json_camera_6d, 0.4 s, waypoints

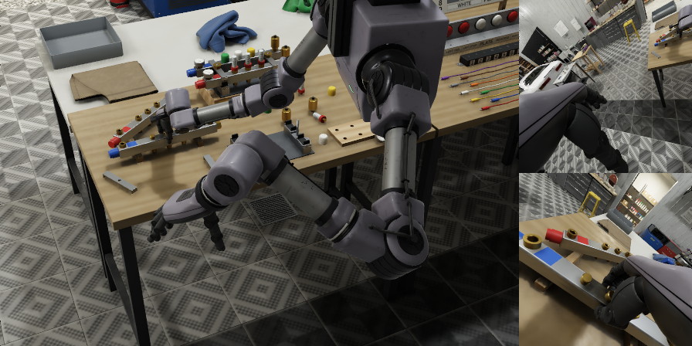R -307 -119 2246, 0 78 63, -44 -57 70, 28, tips 15 26 124, 22 69 125, 5 69 125, -11 40 60, -27 38 55. L -126 118 1280, 1 79 62, 90 26 -35, 96, tips 15 12 123, 26 -105 124, 5 -106 125, -16 -106 122, -40 -102 103. Base. Camera 1335, -1 -79 -61
{"right": {"position": [-0.307, -0.119, 2.246], "rotation": [-0.900, 0.270, -0.343, -0.436, -0.566, 0.700], "gripper": 0.028, "thumb": [0.015, 0.026, 0.124], "index": [0.022, 0.069, 0.125], "middle": [0.005, 0.069, 0.125], "ring": [-0.011, 0.040, 0.060], "little": [-0.027, 0.038, 0.055]}, "left": {"position": [-0.126, 0.118, 1.280], "rotation": [0.435, -0.557, 0.708, 0.900, 0.262, -0.348], "gripper": 0.096, "thumb": [0.015, 0.012, 0.123], "index": [0.026, -0.105, 0.124], "middle": [0.005, -0.106, 0.125], "ring": [-0.016, -0.106, 0.122], "little": [-0.040, -0.102, 0.103]}, "base": [0.000, 0.000, 0.000]}

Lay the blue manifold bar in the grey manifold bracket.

{"right": {"position": [-0.309, -0.156, 2.219], "rotation": [-0.898, 0.269, -0.347, -0.439, -0.572, 0.693], "gripper": 0.013, "thumb": [0.018, 0.056, 0.112], "index": [0.022, 0.053, 0.120], "middle": [0.005, 0.053, 0.118], "ring": [-0.012, 0.042, 0.057], "little": [-0.027, 0.039, 0.052]}, "left": {"position": [-0.127, 0.118, 1.281], "rotation": [0.435, -0.557, 0.708, 0.900, 0.263, -0.347], "gripper": 0.096, "thumb": [0.015, 0.012, 0.123], "index": [0.026, -0.105, 0.124], "middle": [0.005, -0.106, 0.125], "ring": [-0.016, -0.106, 0.122], "little": [-0.040, -0.102, 0.103]}, "base": [-0.001, 0.000, 0.000]}
